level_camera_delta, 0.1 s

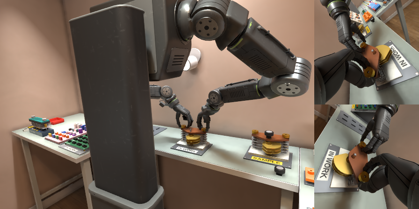R 210 328 901, 1 100 0, -41 1 91, 31, tips 13 18 104, 20 62 105, 6 62 105, -8 34 55, -17 33 50. L 118 327 969, 1 100 0, -90 0 43, 32, tips 13 -18 104, 20 -63 105, 5 -63 105, -8 -33 55, -18 -33 50. Base. Camera 425, -2 20 98, 100 8 0

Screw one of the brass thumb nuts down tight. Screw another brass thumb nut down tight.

R501500501500480500505t500496501i500501500m500501501r500500500l500500501 L500501500500480500504t500503500i500499500m500499500r500500500l500500500 B500500500
